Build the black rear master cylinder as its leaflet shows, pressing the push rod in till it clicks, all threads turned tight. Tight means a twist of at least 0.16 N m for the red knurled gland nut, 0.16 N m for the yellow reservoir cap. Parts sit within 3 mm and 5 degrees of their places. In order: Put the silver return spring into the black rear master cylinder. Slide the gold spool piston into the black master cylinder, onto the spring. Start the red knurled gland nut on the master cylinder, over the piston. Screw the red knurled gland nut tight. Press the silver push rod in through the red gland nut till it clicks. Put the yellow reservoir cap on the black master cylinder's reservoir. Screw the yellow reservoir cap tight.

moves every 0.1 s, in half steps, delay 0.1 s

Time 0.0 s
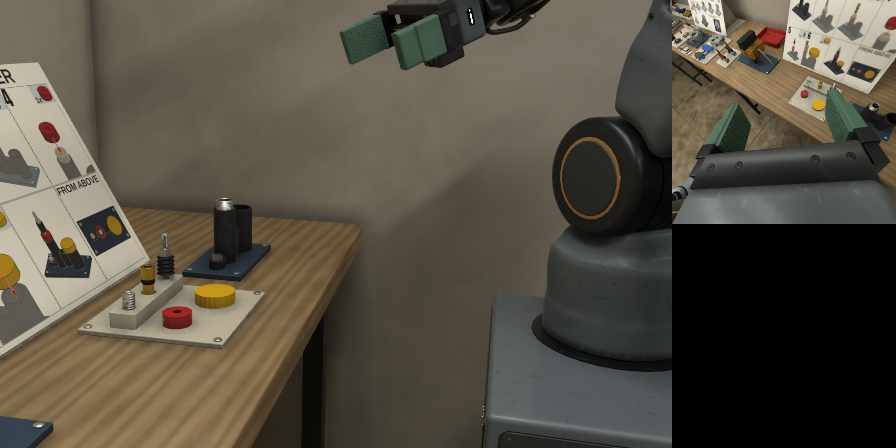C515 R507503448420538455451501587094e580455399

hold
R481504495501498497500
R454510488503494494460
R428522484507492489460
R409536479510492485460
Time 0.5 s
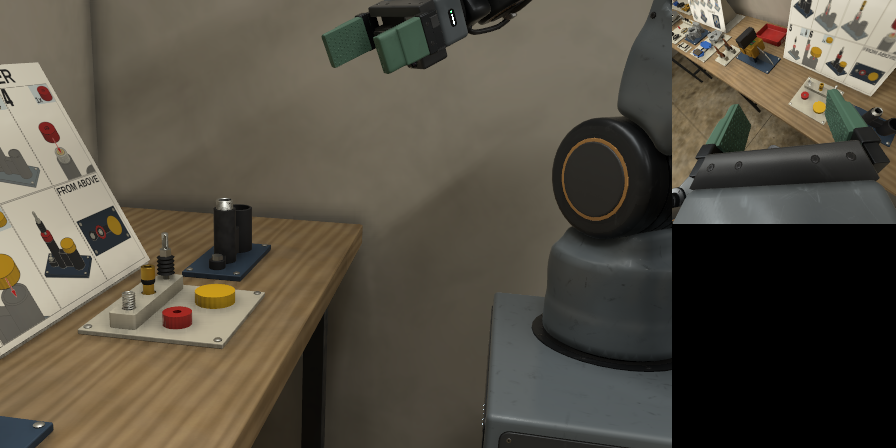C515 R501505446422542453448501586091e582455402

R399546478511498482460
R397554479513502479460
R400560479515506478466
R403564480515508478500
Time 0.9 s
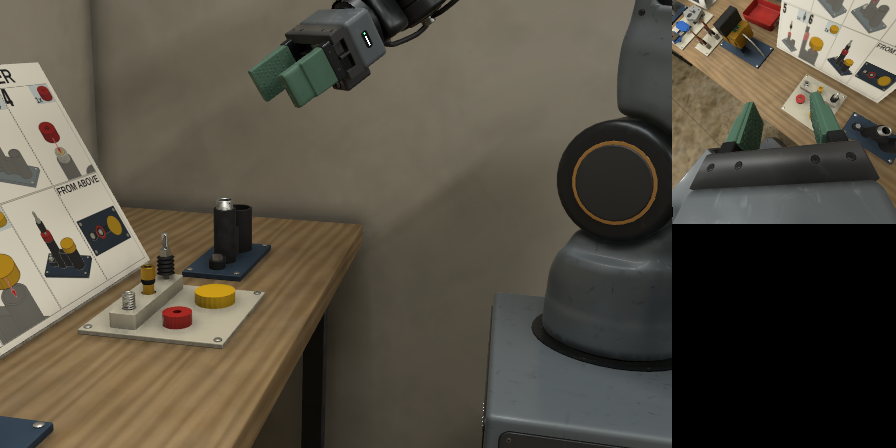C515 R480515442430556456447501585055e577451416

R406566481514510476500
R406568481514512476500
R410572481514512476500
R416572482513512479500
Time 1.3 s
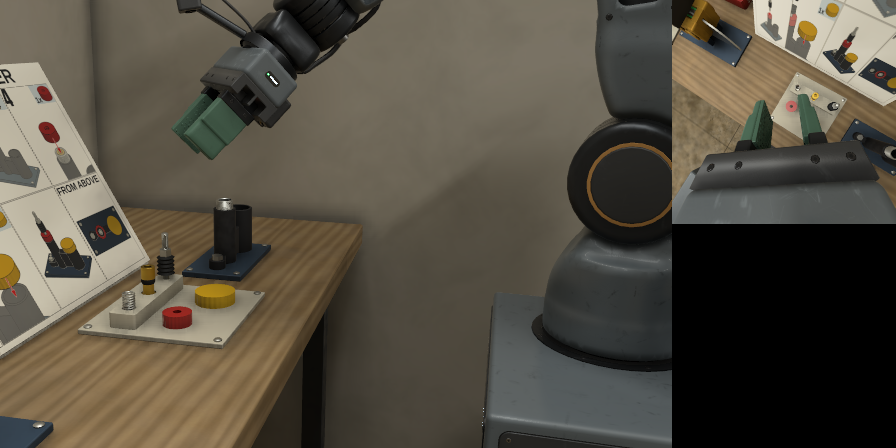C515 R460529437439572467453501588034e561451427

R427568487511510482500
R440564489506508487500
R457554493504506491500
R472546496503506494500
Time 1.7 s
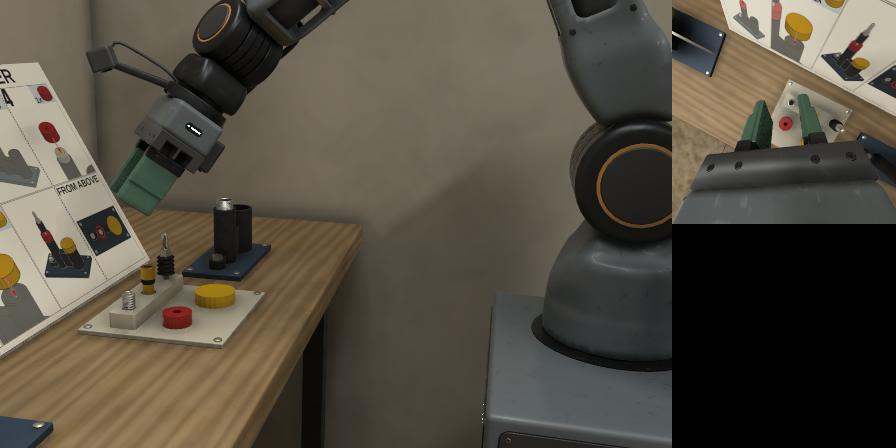C515 R445544434447581476459500591034e542456430

R485530497502504496500
R495514499
hold
hold
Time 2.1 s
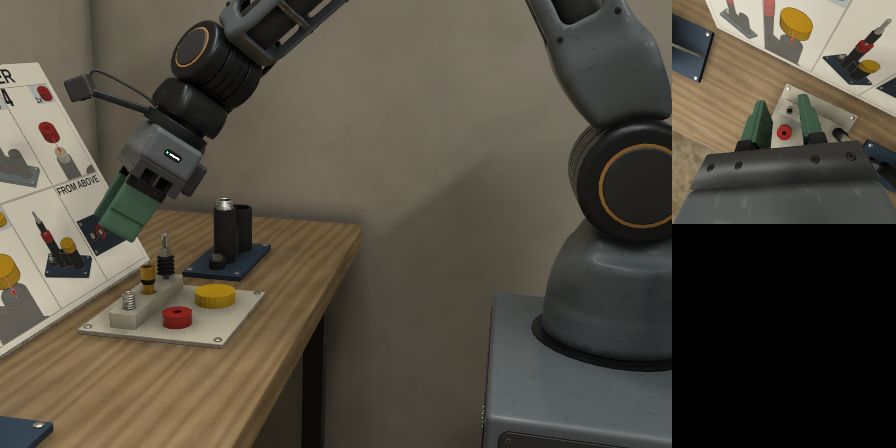C515 R442549434448583478461500592034e535459430

R501504502
R500530500
R500558500502500499500
R499572498
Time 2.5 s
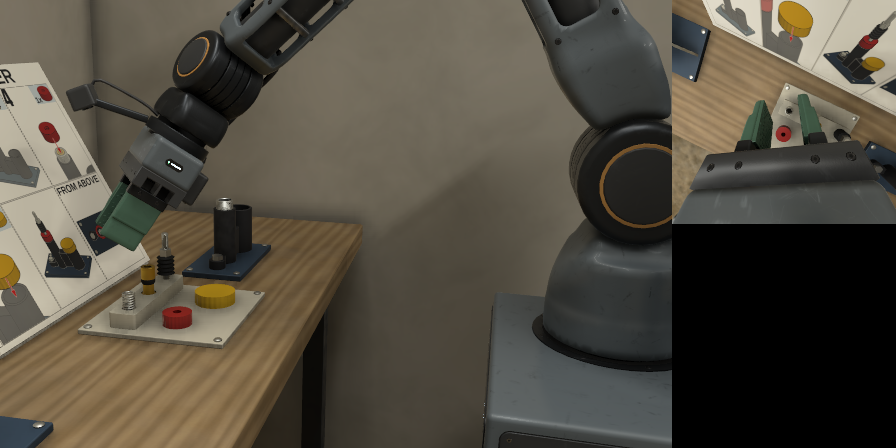C515 R442553434448583478461500592034e534460431

R500570500
R501558502
R501542502501500502500
R500520500
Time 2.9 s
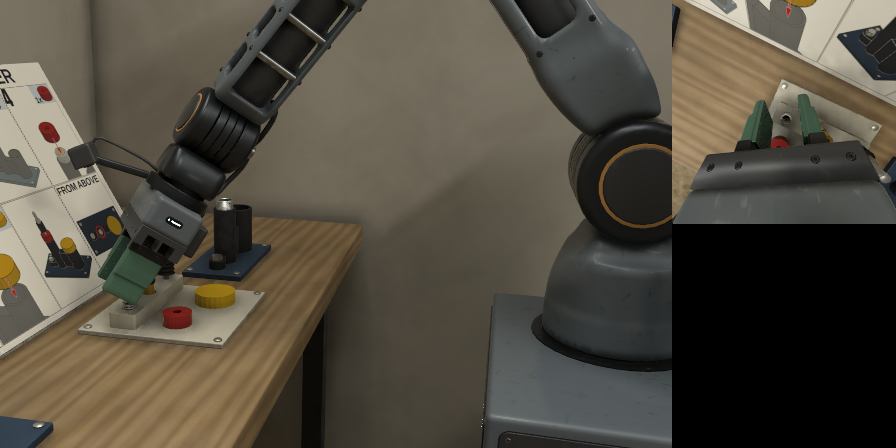C515 R442567434449583479461500592034e526465432

R500506500
R500500500
R500500500500500500466
hold
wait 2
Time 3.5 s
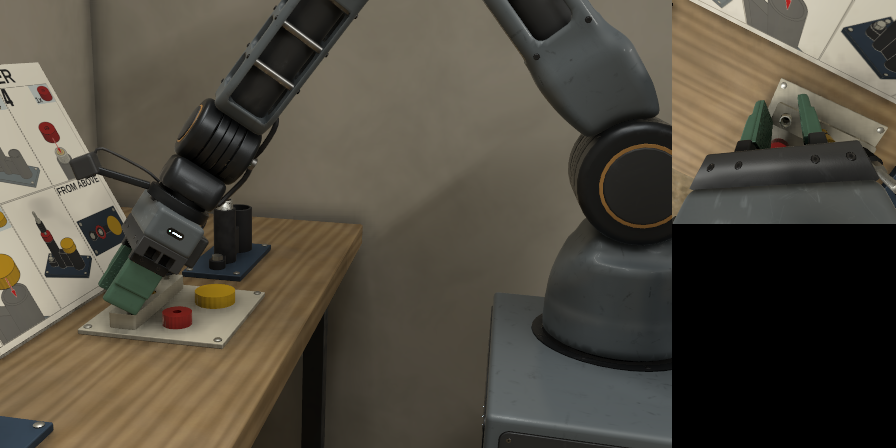C515 R442569434448583479461499592034e524466433

hold
hold
hold
hold
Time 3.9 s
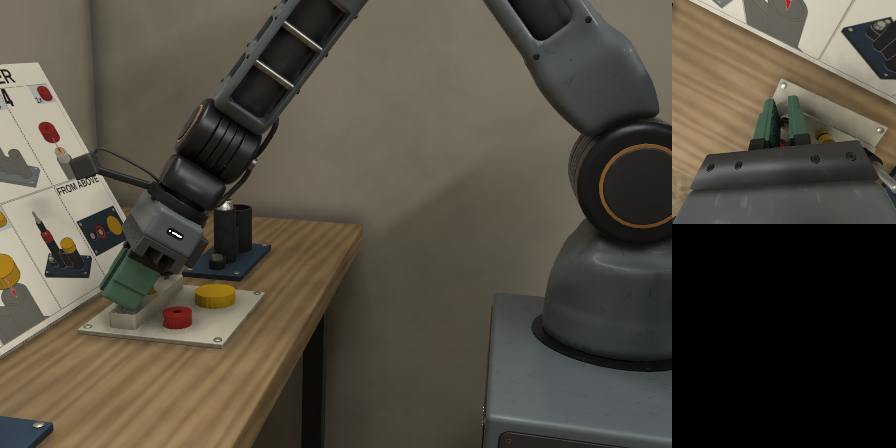C515 R442569434448583479461499592013e524466433

hold
hold
R500466500
R503432505500502500500
R511416535500508500500
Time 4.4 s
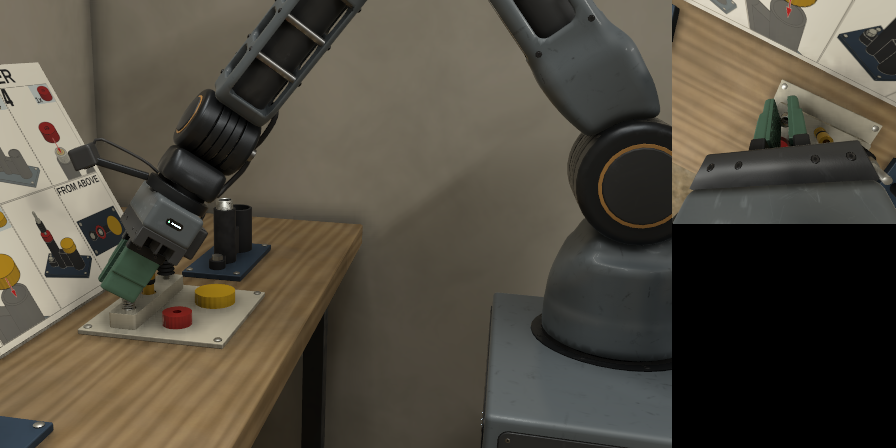C515 R442564434448583479461499592013e526465432

R522422570500516500500
R529434597499522498500
R535448607500526500500
R534458614500528500500
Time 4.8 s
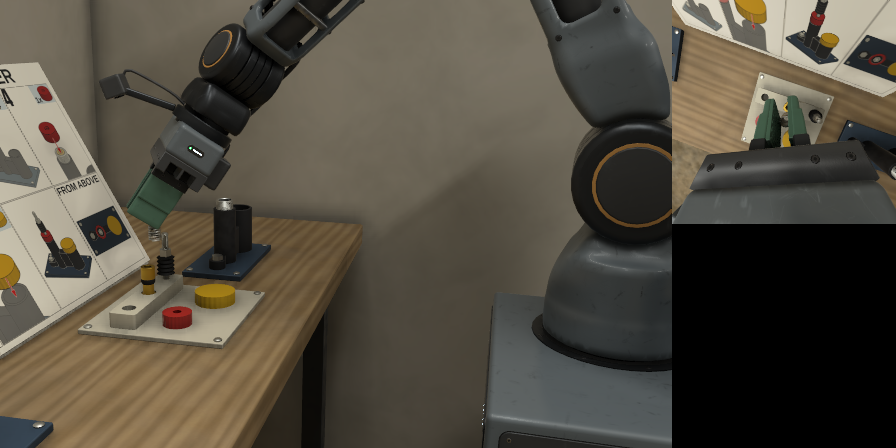C515 R447548450446583486473499596013e537459434

R536466618500528500500
R538474617500528500500
R537480611502528499500
R532490599502524499500
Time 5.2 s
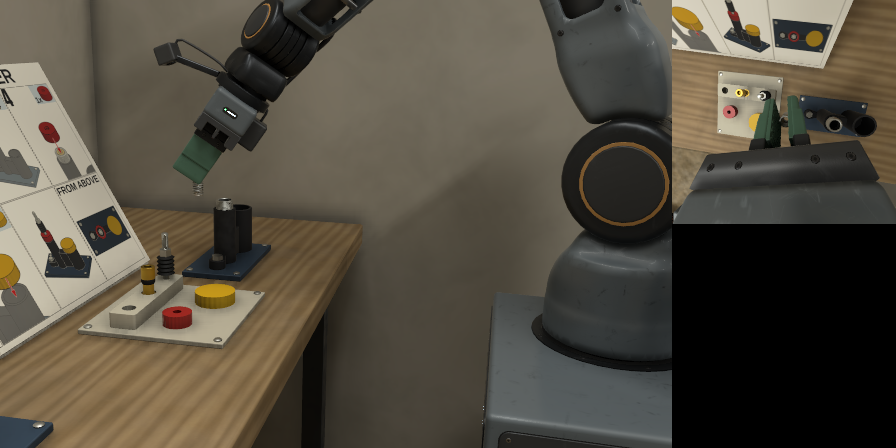C515 R455541475444583497494500600013e544457438

R525502583500518500500
R516518555500512500500
R509526532500508500500
R504520511
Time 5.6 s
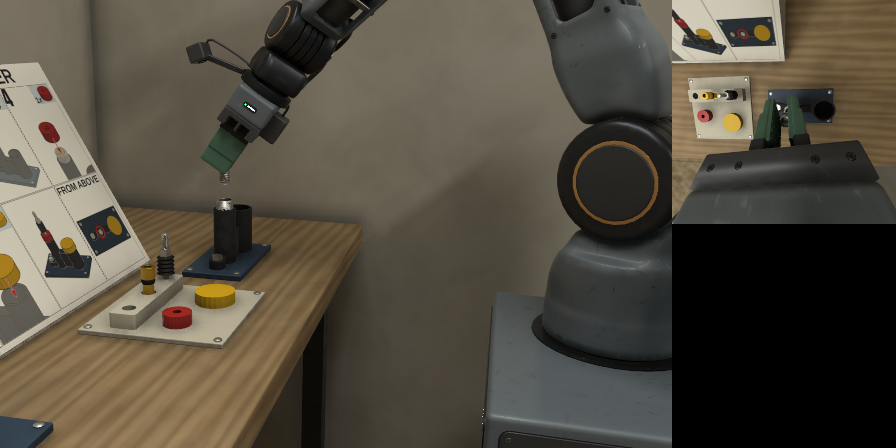C515 R460543490444583504506500600013e544458443

R502508503
hold
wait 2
R497504499
R496508498
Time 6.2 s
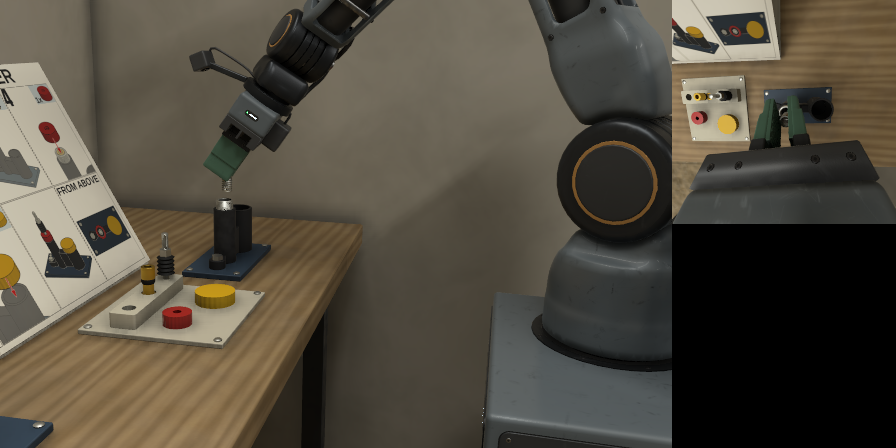C515 R460544491444583504507500600013e544459444

R495510496
R496510498
R499510498
R500510500
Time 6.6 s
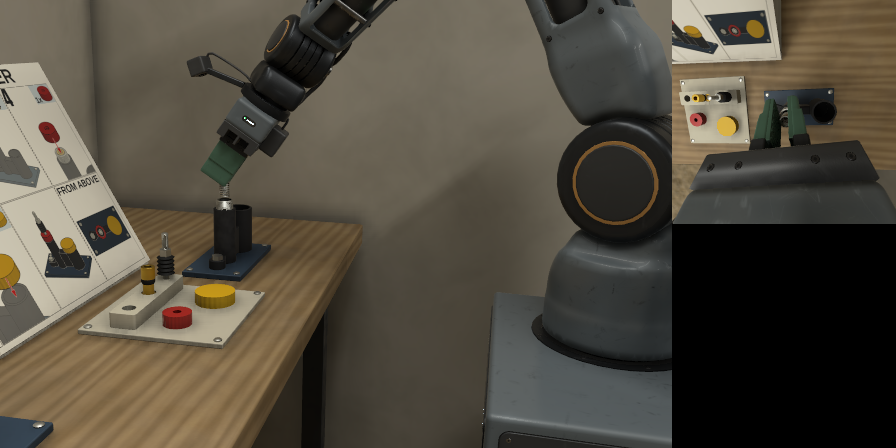C515 R459546490444583504507500600013e542459445

R500510500
R500510500
R500510500
R500510500
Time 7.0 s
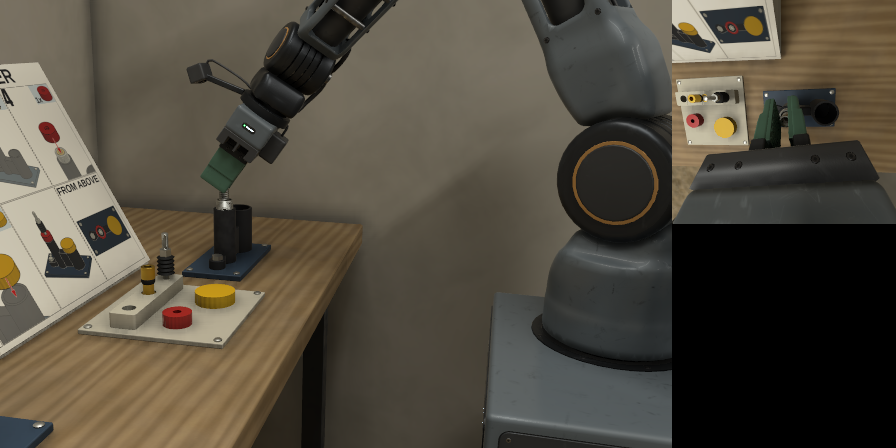C515 R459548490444583504507500600013e542460445

R500510500500500500521
hold
hold
hold
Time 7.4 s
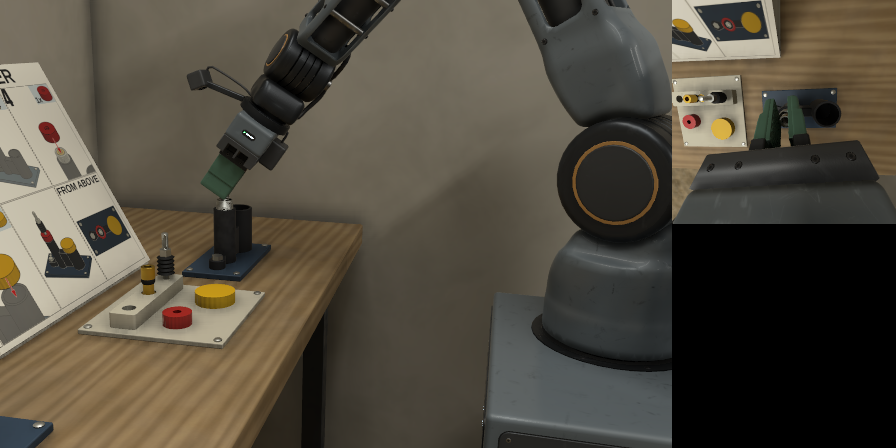C515 R459550490444583504507500600013e541460446

hold
hold
hold
hold
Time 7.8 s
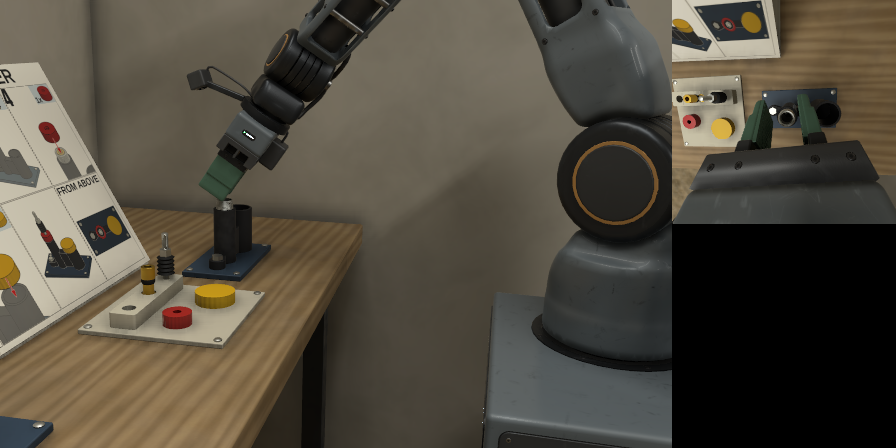C515 R459550490444583504507500600034e541460446

hold
hold
R490486476500494500500
R480472447500488500500
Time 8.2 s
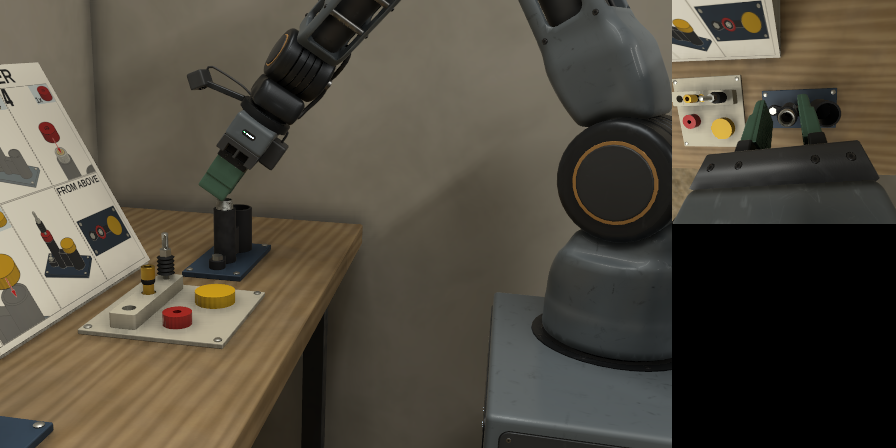C515 R459550490444583504506500600034e541460446

R470478413500480500500
R462496390500474500500
R457508382500472500500
R459516382498472501500
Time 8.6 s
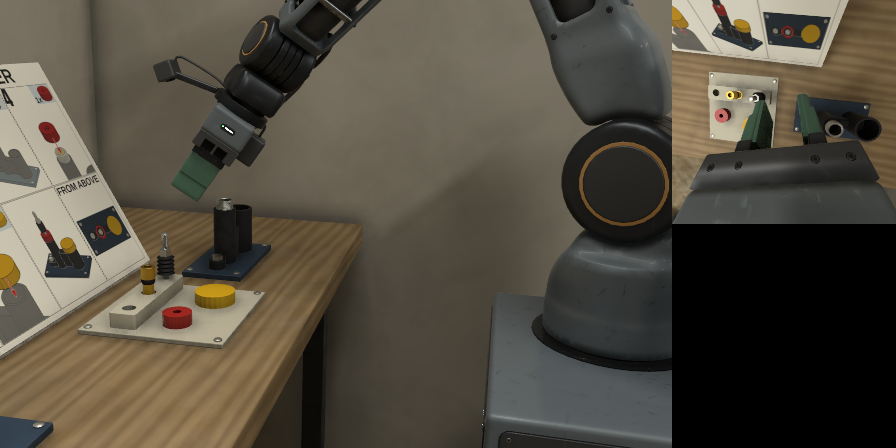C515 R452547470444583495490499600034e541458440

R466524397498474501500
R471530415499478498500
R479534440500486500500
R486534464498492501500
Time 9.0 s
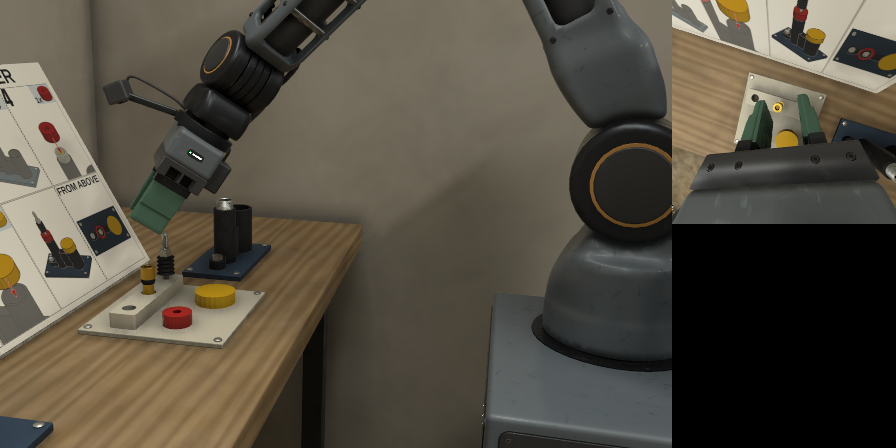C515 R445552449446583485473500596034e536460435

R495522484
R498508497500498500500
hold
hold
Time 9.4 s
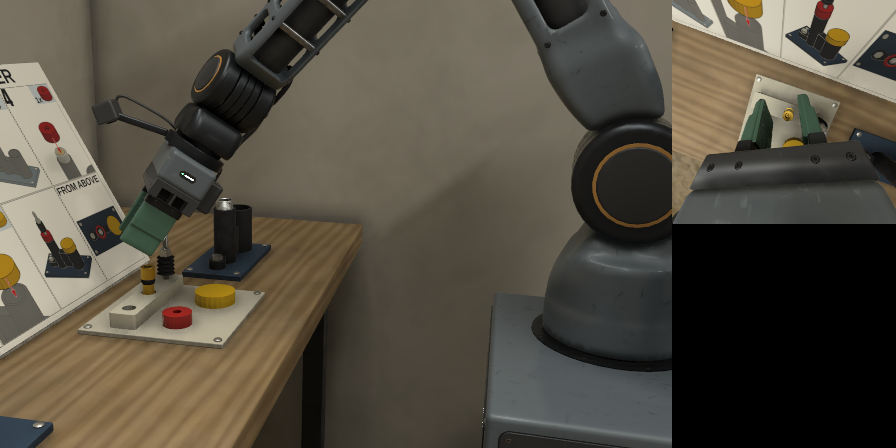C515 R444556446447583484470500596034e533461435

R501520502
R501538502
R500542500
R500530500
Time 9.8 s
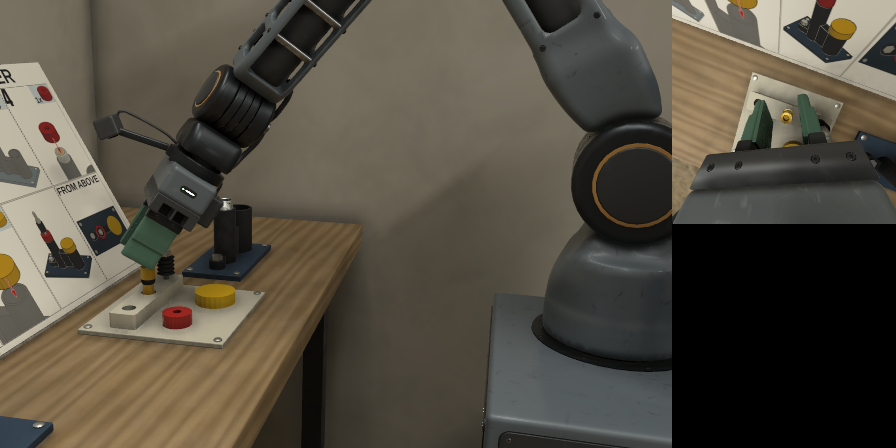C515 R444561446447583484470500596034e530463436

R500516500
hold
R500500500
R502500499500500500466
hold
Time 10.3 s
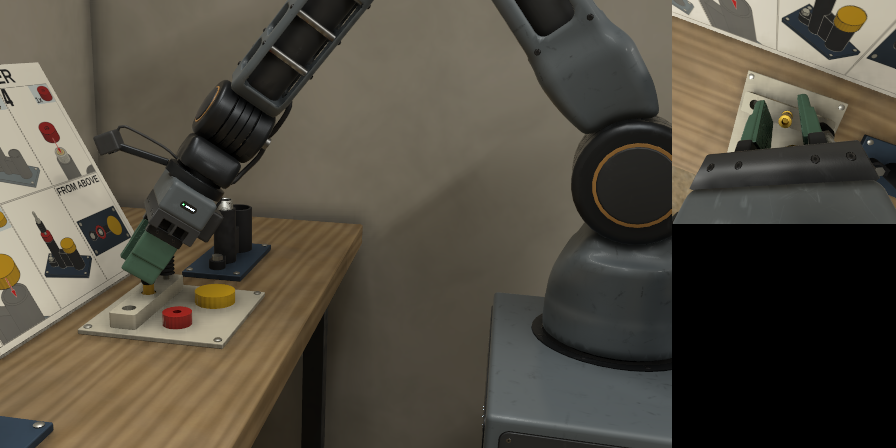C515 R444565446446583484470500596034e528464436

hold
hold
hold
hold
hold
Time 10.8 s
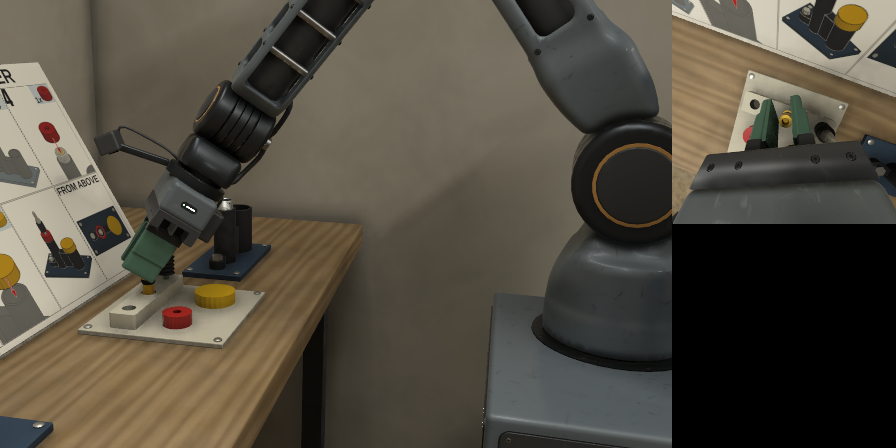C515 R444564446447583484470500596015e528464436

hold
hold
hold
R498470501
R500438504
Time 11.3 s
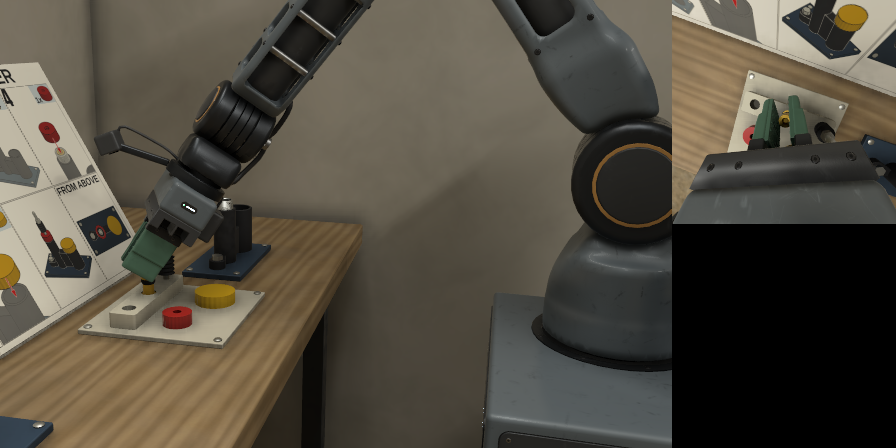C515 R444564446447583483470500596015e528464436

R507414519500504500500
R514410540500510500500
R522418566500516500500
R530432584500520500500
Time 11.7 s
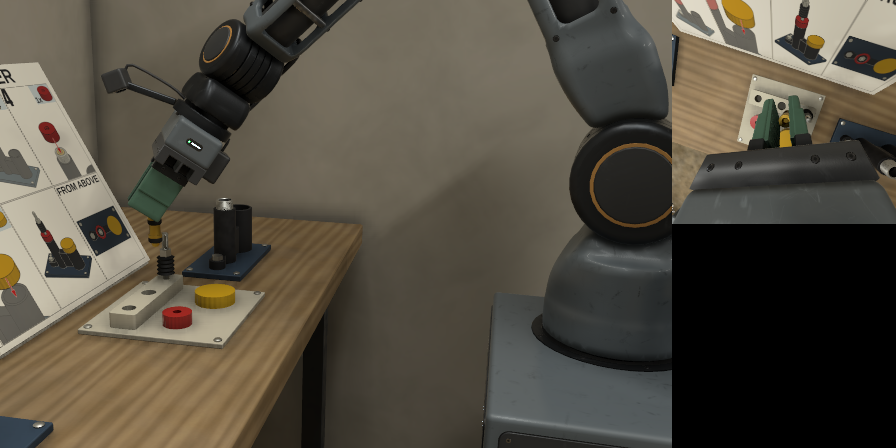C515 R446546452446583486475500597015e537459435

R533446596500522500500
R533458601500524500500
R535474600500524500500
R533488596500524500500
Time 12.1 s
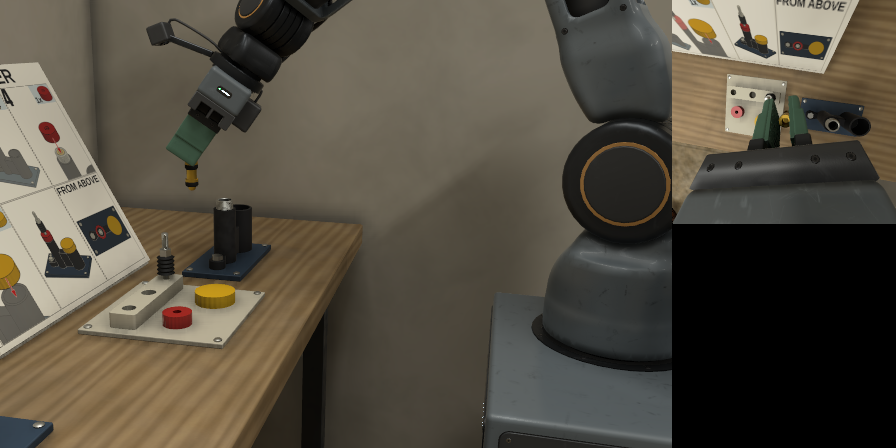C515 R453535473444583495492500600015e545456437

R529506582502520499500
R522522566502516499500
R513532539
R505534516500504500500
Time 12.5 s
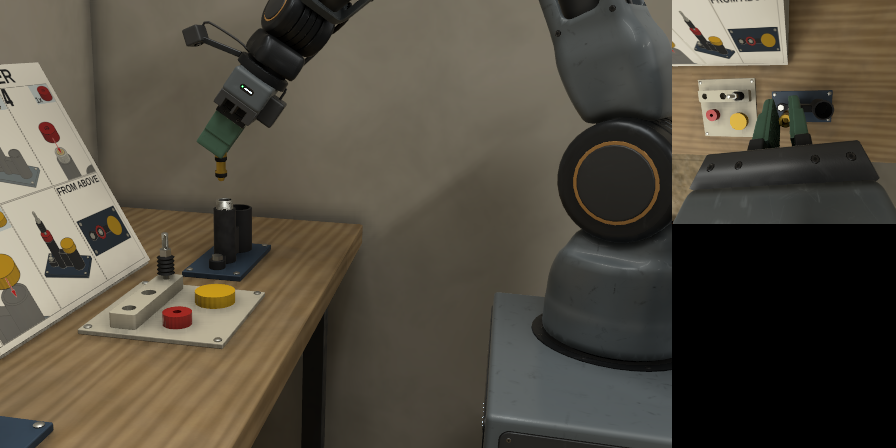C515 R459537489444583503505500600015e546457441

R502522503
hold
hold
hold
